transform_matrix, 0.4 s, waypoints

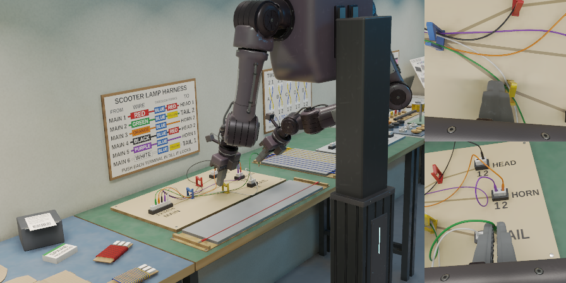R 410 -110 898, 69 11 -72, 12 -99 -3, 4. L 446 65 840, 34 4 -94, 12 -99 0, 0. Base. Camera -939 1242 1442, 75 -62 -24, -65 -76 -5
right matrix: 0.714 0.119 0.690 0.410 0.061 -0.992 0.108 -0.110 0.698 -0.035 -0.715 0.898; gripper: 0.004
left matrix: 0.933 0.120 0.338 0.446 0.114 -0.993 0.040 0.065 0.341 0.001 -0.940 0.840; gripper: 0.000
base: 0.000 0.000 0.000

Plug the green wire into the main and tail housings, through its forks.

right matrix: 0.708 0.120 0.695 0.419 0.027 -0.989 0.144 -0.090 0.705 -0.083 -0.704 0.870; gripper: 0.000
left matrix: 0.937 -0.083 0.339 0.452 -0.103 -0.994 0.042 0.087 0.333 -0.074 -0.940 0.880; gripper: 0.015
base: 0.001 0.000 0.000
